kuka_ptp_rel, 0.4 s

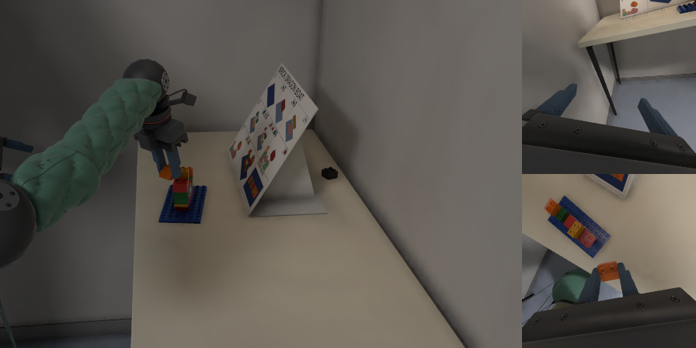R joints 20 61 -36 132 -126 85 26, 563 -301 936, 24 12 -96, 46 -89 0, 31. L joints -54 0 0 132 1 -10 151, 328 241 771, 93 0 -37, -17 -88 -44, 110. Torso joints 785. Base. Camera 189 -1499 1471, 41 82 -40, 90 -43 3

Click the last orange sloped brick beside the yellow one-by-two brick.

R: PTP_REL {A1 5.05, A2 -3.85, A3 -3.57, A4 -3.46, A5 3.59, A6 0.34, A7 -15.90}
R: GRIP(20.8)
